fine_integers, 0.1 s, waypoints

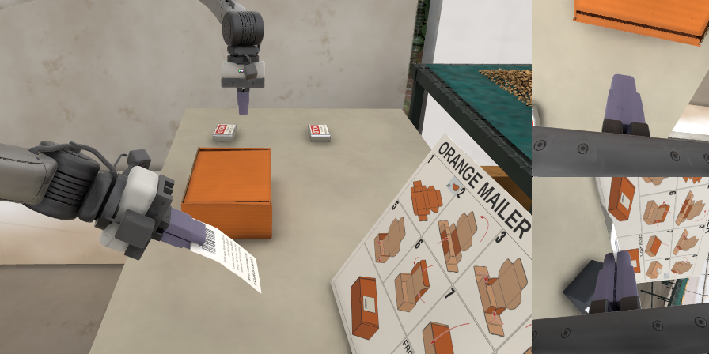R 377 -276 181, 84 20 -50, 48 12 87, 0. L 355 280 156, 2 -14 -99, -99 -12 0, 0. Base. Camera 527 -798 539, -10 88 -46, 99 11 1
37706,-27575,18112,14170,17918,10347,23,35461,28029,15635,22765,-20225,1596,0,0,0,0

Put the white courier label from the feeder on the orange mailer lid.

36910,-20621,18112,14312,17760,10259,10,35476,27936,15748,22764,-20225,1603,7,60,5,0
